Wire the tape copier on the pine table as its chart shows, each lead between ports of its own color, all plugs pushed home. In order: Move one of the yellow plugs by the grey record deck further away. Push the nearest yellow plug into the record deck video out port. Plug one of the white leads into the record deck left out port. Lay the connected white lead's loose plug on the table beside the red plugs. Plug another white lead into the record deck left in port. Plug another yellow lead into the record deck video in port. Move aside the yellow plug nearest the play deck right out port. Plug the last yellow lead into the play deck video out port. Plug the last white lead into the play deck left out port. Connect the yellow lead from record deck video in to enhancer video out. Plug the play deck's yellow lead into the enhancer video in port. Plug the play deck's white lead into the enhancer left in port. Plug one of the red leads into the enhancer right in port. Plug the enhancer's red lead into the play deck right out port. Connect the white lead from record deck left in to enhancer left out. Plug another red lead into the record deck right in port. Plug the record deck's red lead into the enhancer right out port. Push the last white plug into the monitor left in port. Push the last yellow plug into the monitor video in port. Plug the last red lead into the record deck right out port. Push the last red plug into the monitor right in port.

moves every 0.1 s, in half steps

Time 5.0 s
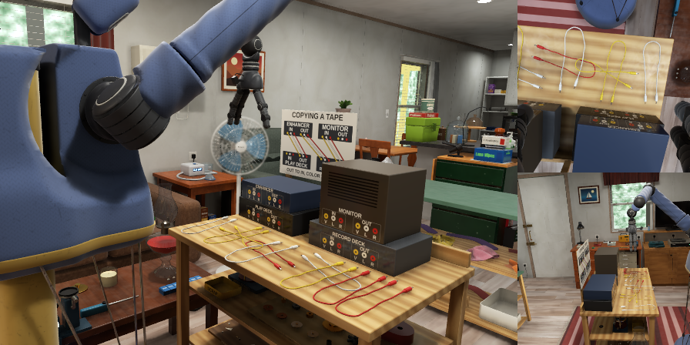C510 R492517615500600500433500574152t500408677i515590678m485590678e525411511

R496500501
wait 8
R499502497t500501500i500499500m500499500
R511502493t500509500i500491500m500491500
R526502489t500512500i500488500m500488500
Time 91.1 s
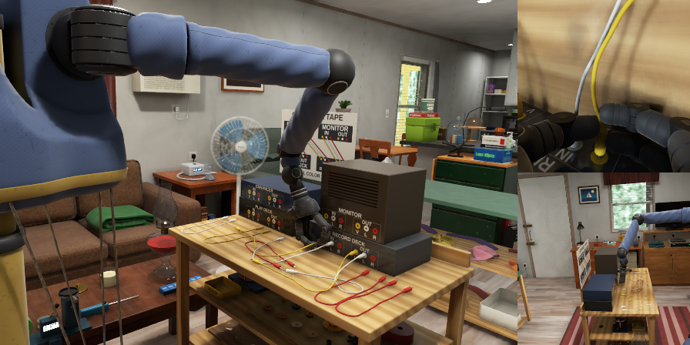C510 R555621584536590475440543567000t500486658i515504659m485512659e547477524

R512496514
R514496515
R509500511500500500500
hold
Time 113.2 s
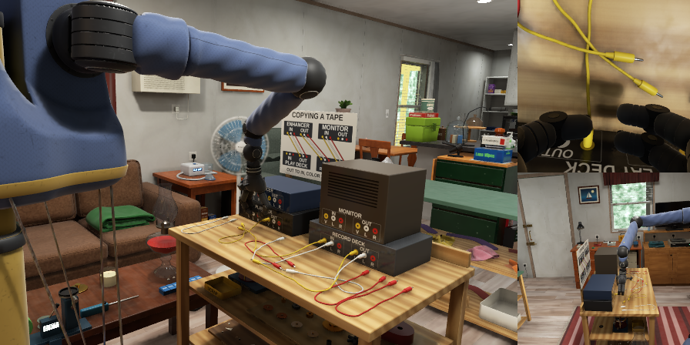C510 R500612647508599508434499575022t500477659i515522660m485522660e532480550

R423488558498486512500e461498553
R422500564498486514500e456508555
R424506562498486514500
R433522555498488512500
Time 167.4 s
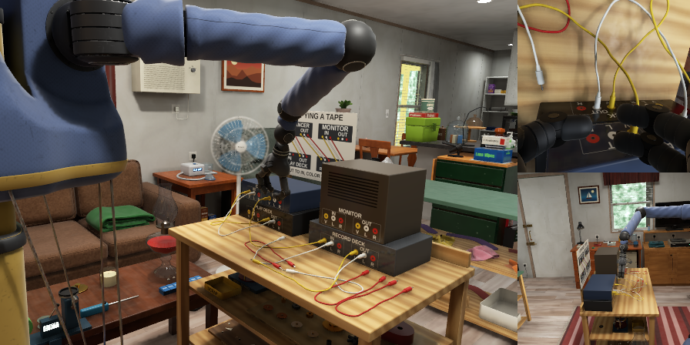C510 R516588627486594532437467570022t500477658i515522660m485521660e554463504

R560504414489496495500e512484441
R561500418489496495500e510482440
R565496419491496495500e509478444
R561502418489496496500e509484444
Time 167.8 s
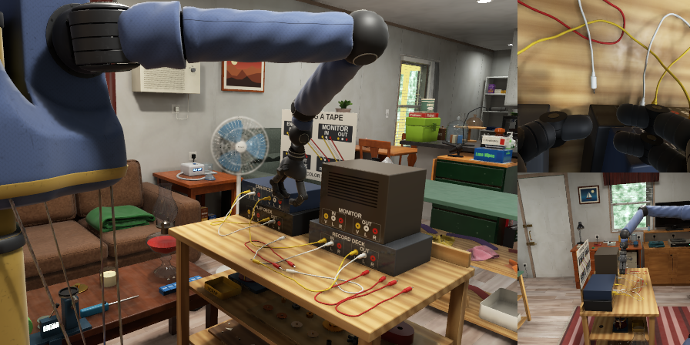C510 R531588609489596526433474570022t500477658i515522660m485521660e556460491

R563496419489496495500e506480445
R559504418489496495500e504486447
R561500418489496495500e503486444
R563496419491496495500e502484446
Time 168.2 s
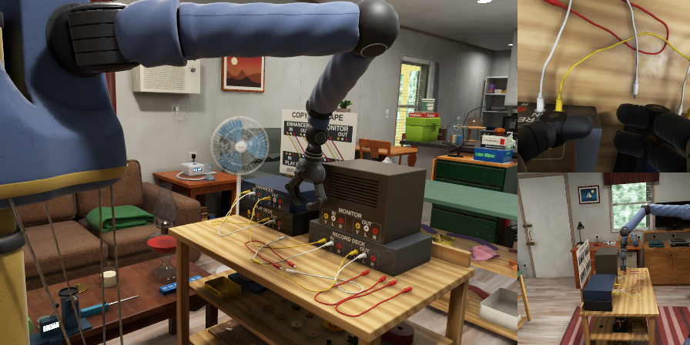C510 R543588593491598520431480569022t500477658i515522660m485521660e557457478

R561500416489496495500e501488448
R563498419489496495500e500488452
R561502416489496495500e500492454
R563498419491496495500e498490453
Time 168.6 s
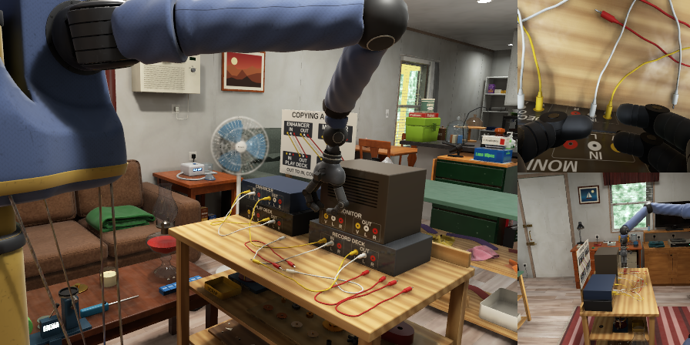C510 R559588573494599512428487568022t500477658i515522660m485521660e557455466

R563500419490498493500e498496453
R561502418490498493500e498518447
R561498418489496495500e497516449
R561504416489496495500e495508455
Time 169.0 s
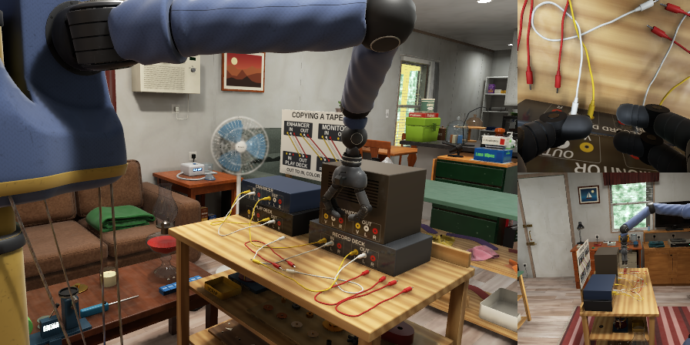C510 R573588555498600505426495567022t500477658i515522660m485521660e557457454

R560506420492496493500e495500463
R556526427492498493500
R548550433493498496500e498528479
R537568447495498496500e500546487
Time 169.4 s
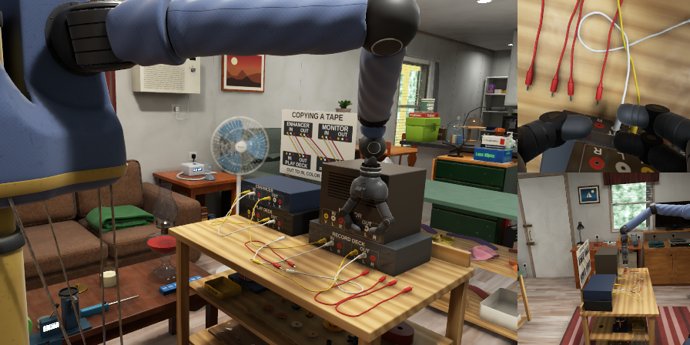C510 R585596540500600501424500565022t500477658i515522660m485521660e556460447

R529574459497500497500
R526578464497500497500
R525582466
R522570469499500496500
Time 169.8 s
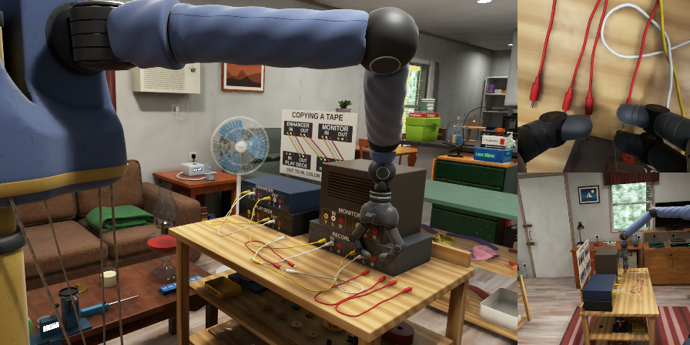C510 R591613532501600498424502565022t500477658i515522660m485521660e556468447

R516552476499500496500
R508528488
R500512494
hold
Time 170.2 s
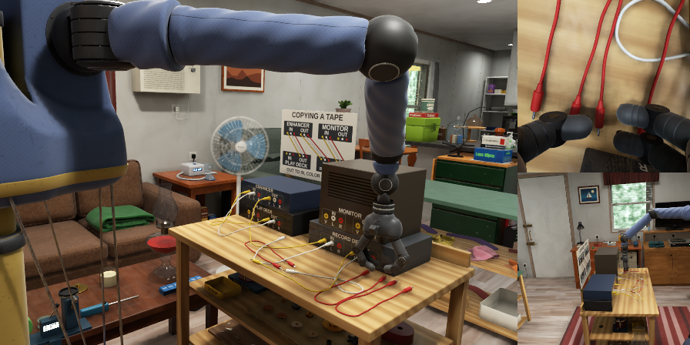C510 R593619529503600498424503565022t500477658i515522660m485521660e556472447

hold
R497498501
hold
hold
R498498499
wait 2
R497498501
R497502501
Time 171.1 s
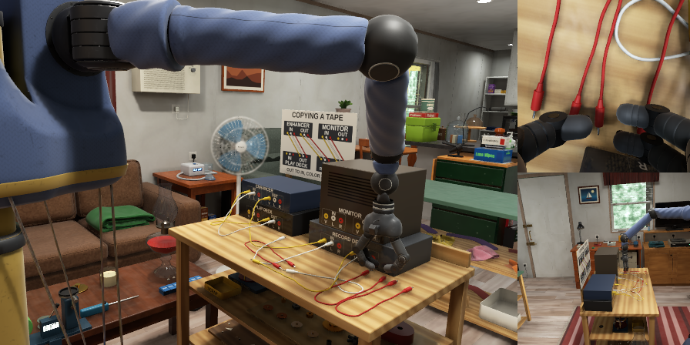C510 R593618530503600498424503565022t500477658i515522660m485521660e556471447

R497506501
R498510499500502500500
R500510500
R497512501500502500500
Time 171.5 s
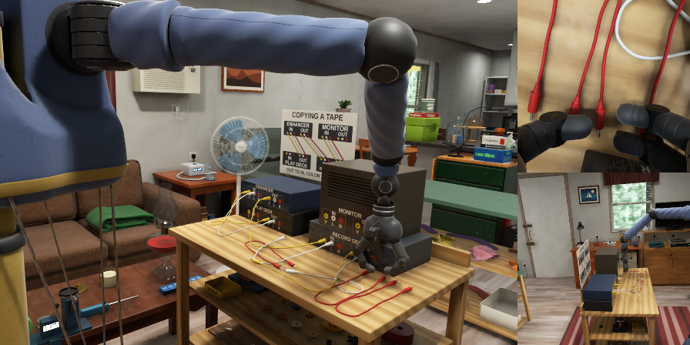C510 R593620530503600498425503566022t500477658i515522660m485521660e556472448

R497512501
R497512501e502502513
R498510499e502500513
R496510499
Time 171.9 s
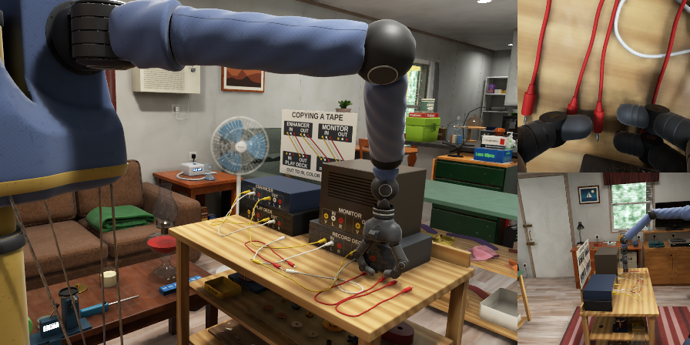C510 R593623530502600498425503566022t500477658i515522660m485521660e556473450

R497512497
R498512499
R498510499
R496510499
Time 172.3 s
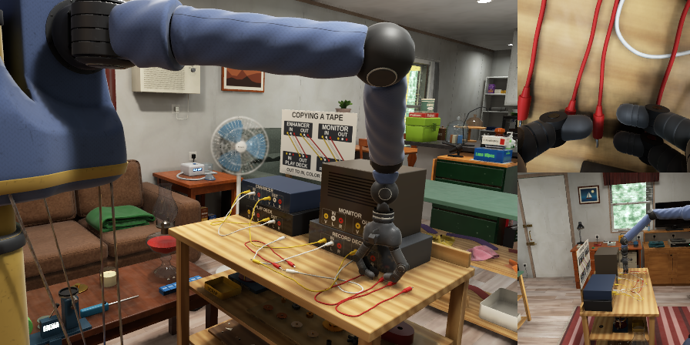C510 R593625530503600498425503566021t500478658i515522660m485521660e556474451

R498500499
R498498499
hold
hold
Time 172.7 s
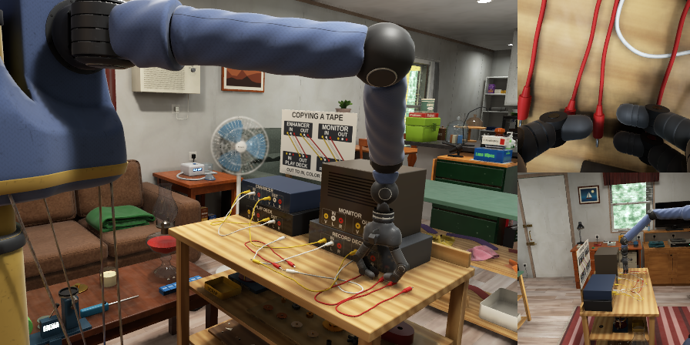C510 R593625530503600498425503566022t500477658i515522660m485521660e556474451

hold
Rt500500501
Ri500499500
R496500499t500505500i500495500m500495500
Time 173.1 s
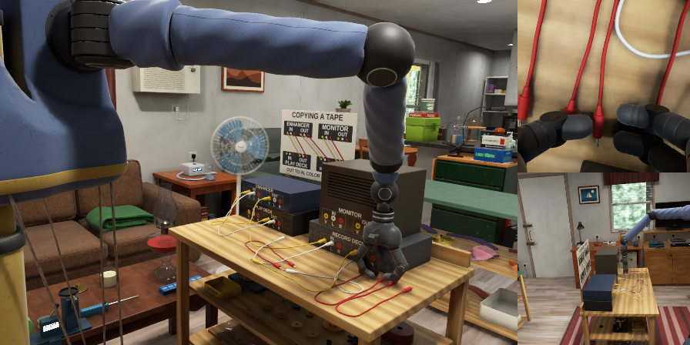C510 R593625530503600498425503566022t500477659i515522660m485521660e556474451

hold
Rt500504500i500495500m500495500
Rt500503500i500495500m500495500
Rt500503500i500495500m500495500
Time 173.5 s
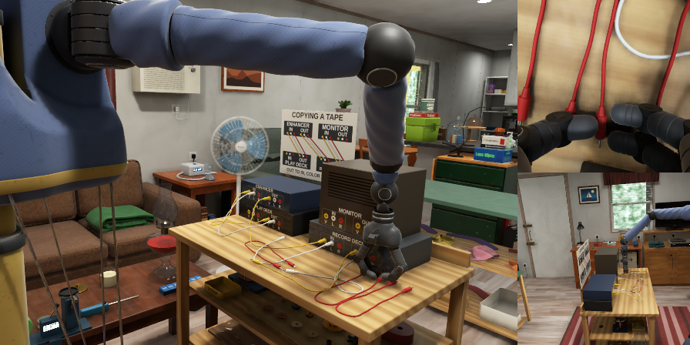C510 R593625530503600498425503566009t500483659i515515660m485514660e556474450

Rt500503500i500495500m500495500
Rt500504500i500495500m500495500
Rt500501500i500495500m500499500
Rt500500499i500500499
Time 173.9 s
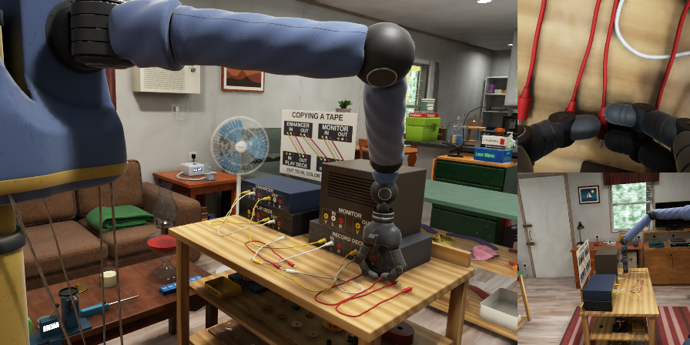C510 R593625530503600498425503566004t500485660i515510660m485512661e556474450

Rt500502498i500500499m500497498
Rt500503498i500499499
hold
Rt500504498
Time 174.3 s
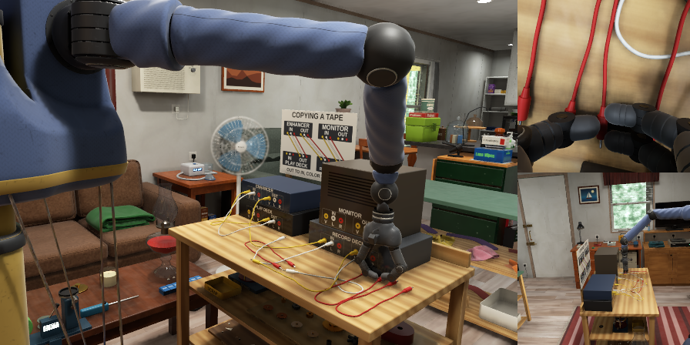C510 R593625530502600498425503566004t500485659i515510659m485512660e556474450

Rm500496498
hold
hold
hold
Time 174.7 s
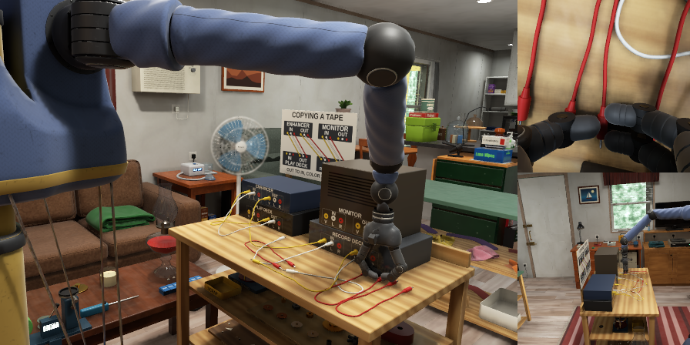C510 R593625530503600498425503566004t500485659i515510659m485512661e556474450

hold
R498500499
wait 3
R486500490500510500500
R474500482501518503500
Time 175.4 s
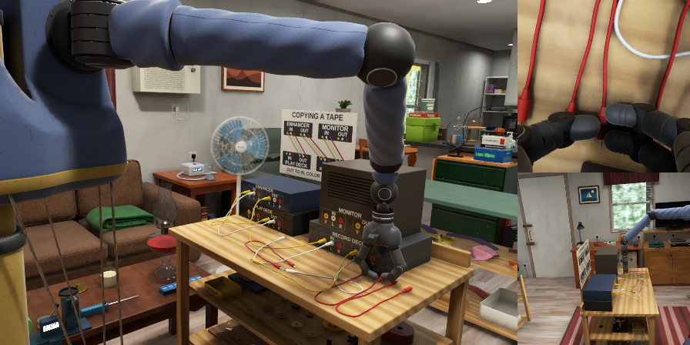C510 R592625529502600498427503568004t500485659i515510659m485512661e556474449

R470500476501524503500
R467500477502526501500
R471500479502524501500
R474500484503518503500t500503499m500497499
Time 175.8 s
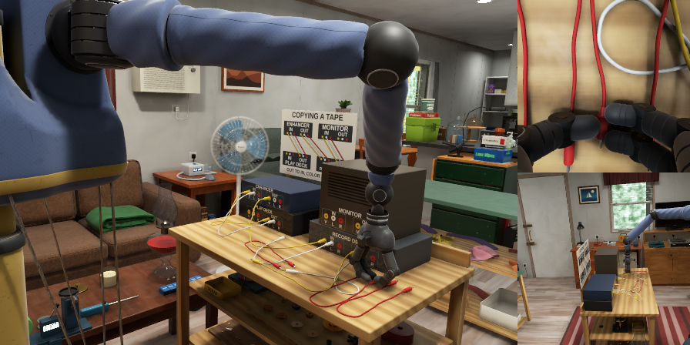C510 R587625525501600499439502579004t500485659i515510659m485512661e555475442

R484500491501510503500t500501500m500499500
Rt500499500i500501500m500501500
Rt500497500i500503500m500502500
Rt500496500i500504500m500504500
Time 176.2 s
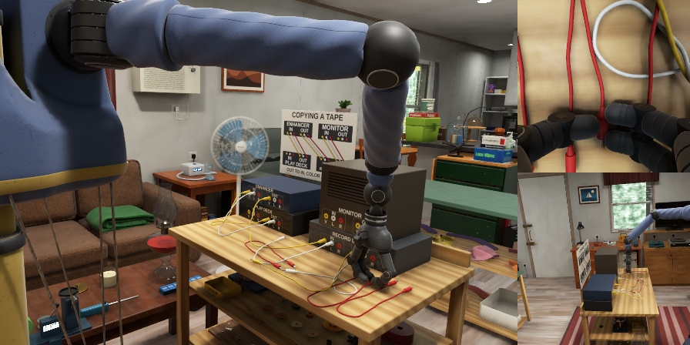C510 R584625523500600499444501583006t500484659i515511659m485512661e554475440

Rt500495500i500505500m500505500
Rt500495499i500509500m500508499
hold
hold
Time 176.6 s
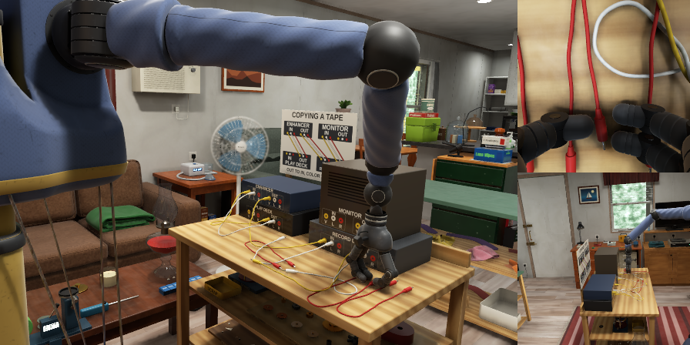C510 R584625523500600499444500583019t500478658i515519659m485520660e554475440

hold
hold
hold
R499496497499490497500
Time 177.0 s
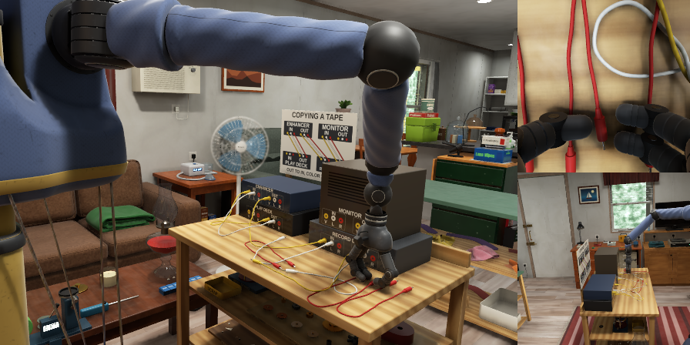C510 R585625523500600499443501582021t500477658i515521660m485521660e554475440

R499494496499480497500
R499496496499474497500
R499502496497474497500t500506500i500496500m500496500
R499508497497484497500m500495500
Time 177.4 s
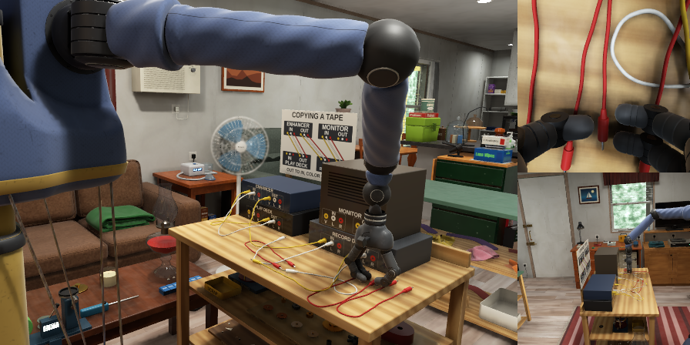C510 R585625522502600498429503571017t500480658i515519660m485520660e554475440

R498512499499494497500t500505500i500496500
R498510499t500503500i500496500m500495500
Rt500503500i500496500m500495500
Ri500496500m500495500e502492507
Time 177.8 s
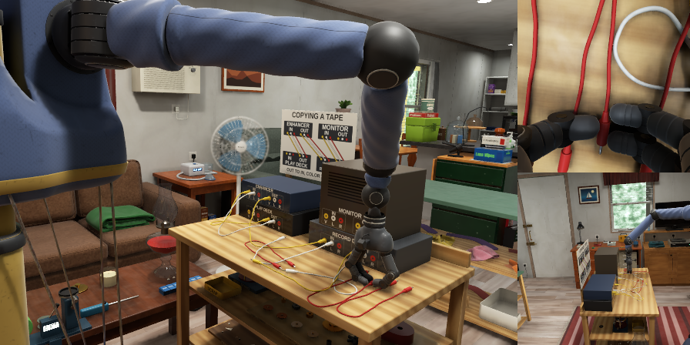C510 R585627522503600498429504570007t500485658i515514660m485514660e555475441

Rt500503500i500496500m500495500
Rt500498500i500496500m500501500
Rt500500499i500499500m500499500
Rt500503498i500499499m500498499
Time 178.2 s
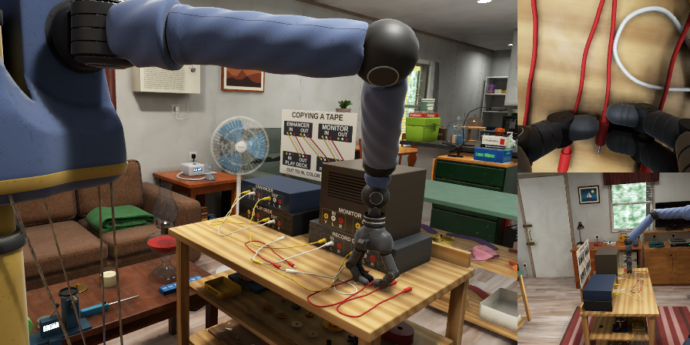C510 R585627522503600498429504570006t500484658i515512660m485513660e555474442

Ri500499499m500496499
hold
Rt500503499m500497499
hold
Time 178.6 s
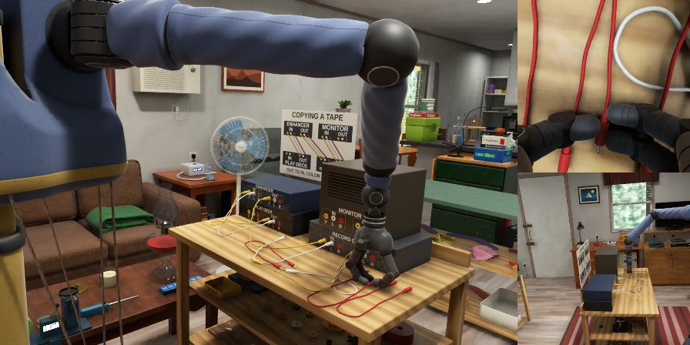C510 R585627522503600498429504570005t500485658i515512660m485512660e555474442

R498498499i500498499
R498484499
R498464499
R497436497502500501500
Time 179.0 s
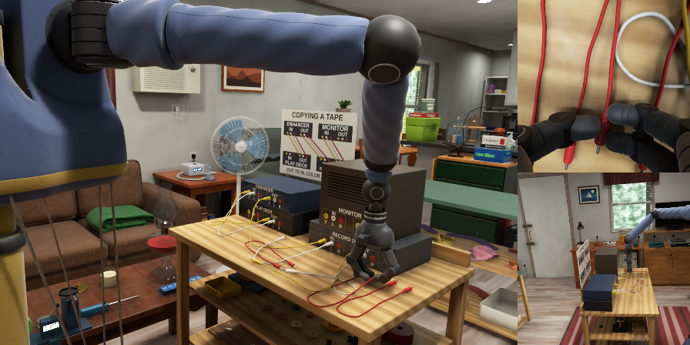C510 R585621522503600498429504570005t500485658i515512660m485512660e554473440

R497416495503500503500
R499402491
R499394491501500503500
R499392489503500503500
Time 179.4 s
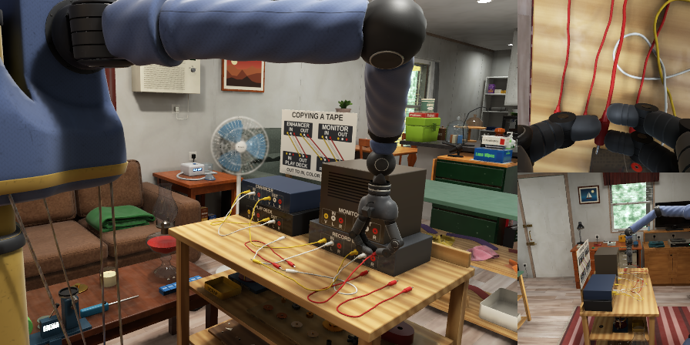C510 R585600520502600500428501570004t500486658i515512660m485512660e552467429

R501392490503502505500t500504498i500497499m500497498
R499392489501502504500m500496498e488466471
R500390492501500504500t500505497e489464474
R499388491501500503500i500496498m500495498e488472471
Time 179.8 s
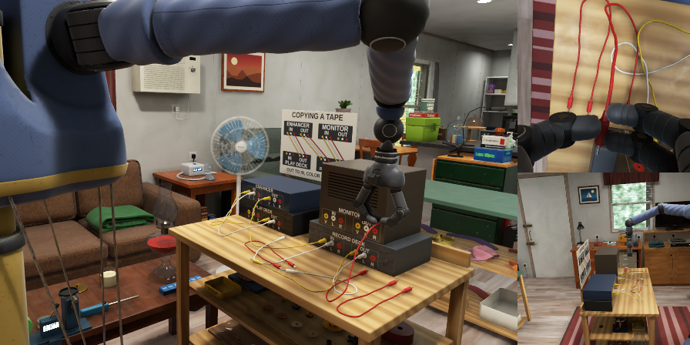C510 R586576518500600503429497570003t500486658i515512660m485512660e548461419

R499388489501500503500t500506497e489476476
R499392489501500504500i500495498e491478481
R499396491503502505500e492482485
R491414503t500507496i500495497m500493497e497478497
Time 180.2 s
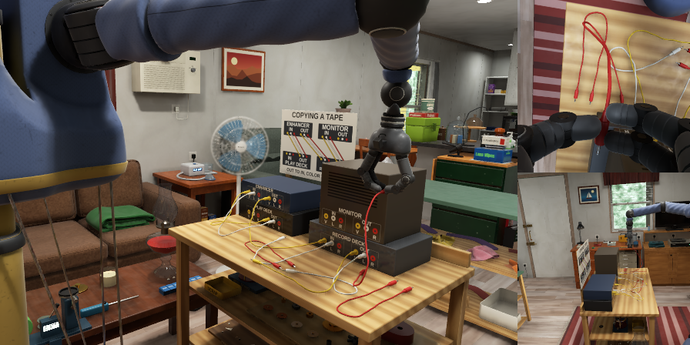C510 R586554516498600506430494571003t500486659i515511660m485511660e545457413

R483436514501500504500e500470506
R477446520e500462513
R461464538501500503500e504464520
R439486561503500503500t500508496i500494497e513472533
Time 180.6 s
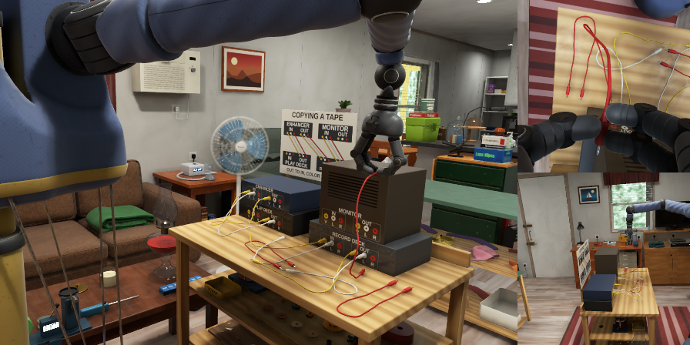C510 R580544522496600507430492571003t500486659i515511660m485511660e545451414

R428506576e517478545
R425518581503500503500e518486551
R425516581e516492551
R425512579505500504500e515488553
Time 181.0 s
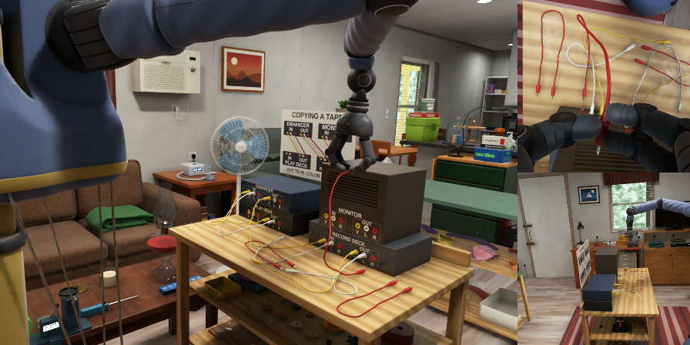C510 R566547538495600508430490571003t500486659i515511660m485511660e549446425

R423516579505502506500e515490555
R423514581e515490559
R425514581505500504500e515494561
R425514581505500504500e512494562
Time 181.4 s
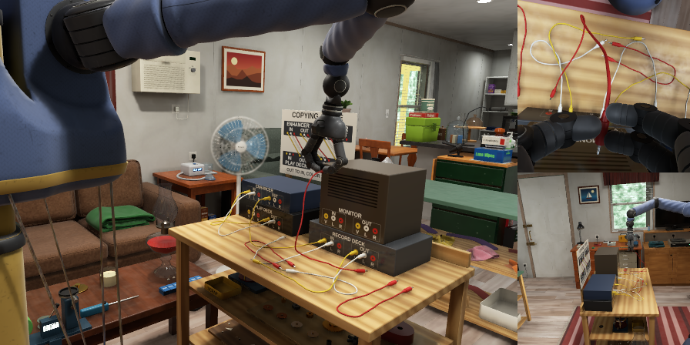C510 R549550557492599511431487571003t500486659i515511660m485511660e553444440

R427516580505500504500e511494566
R427518580505500504500e510498568
R430520583505500504500e511500574
R436528585505502504500e509506578
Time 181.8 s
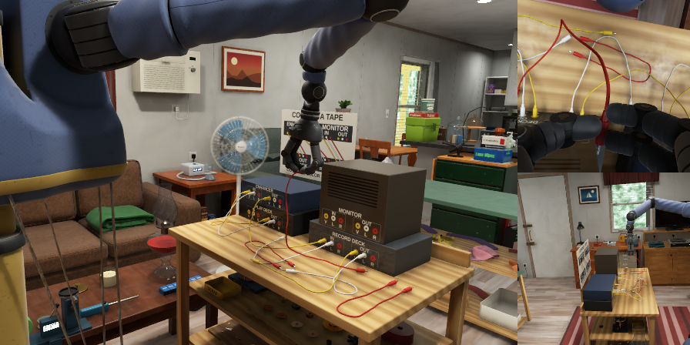C510 R536554572490599513431484571003t500486659i515511660m485511660e555442457

R443534589505502504500e506510581
R448540588506500502500e504514583
R451542590506500502500e501520584
R453540590506500502500e499520584
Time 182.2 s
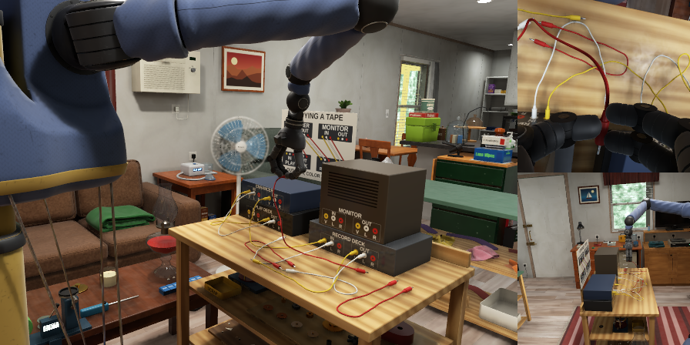C510 R523563594488598515432481571003t500486659i515511660m485511660e556444477

R451542590505502504500e497524583
R453540590505502504500e494526582
R453542590506500502500e489528582
R453544590506500502500e487532582
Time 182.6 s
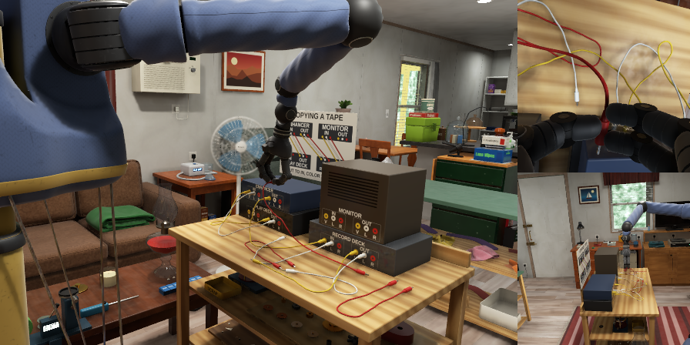C510 R513572613486597518432477570003t500486659i515511660m485511660e554450497

R453540590506502502500e485530581
R451542590506502502500e482532580
R451544590506500502500e477534581
R453544590506500502500e476536578
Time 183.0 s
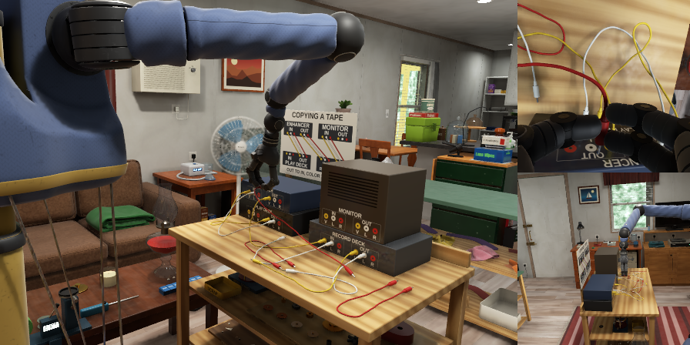C510 R503581633484597520433474570003t500486659i515511660m485511660e549456517

R453540590506502502500e472534577
R453540590506502502500e468536578
R459542586504500501500e467540573
R469536580503500503500e464534568
